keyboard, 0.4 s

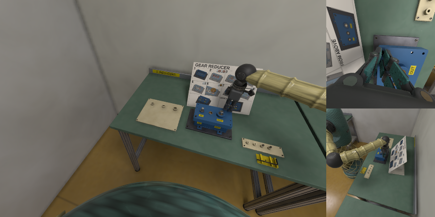R 391 563 555, 1 100 0, -52 0 -85, 8. Base. Camera 668, 0 72 70, 100 0 0

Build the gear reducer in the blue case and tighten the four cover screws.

> d2 r2 w1 e3 x8
